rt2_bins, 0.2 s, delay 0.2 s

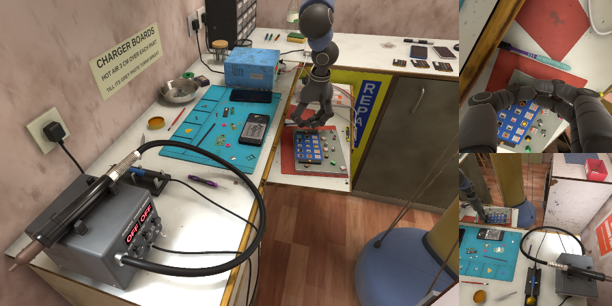R 444 -447 801, -1 -5 -100, -100 5 1, 0, tips 0 -12 158, 15 9 160, -15 11 160. Base. Camera 943 228 1382, -21 -72 -66, -95 31 -4

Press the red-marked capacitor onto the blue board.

0 134 139 129 128 128 74 255 128 128 128 128 128 128 128 128 128 128 128 128
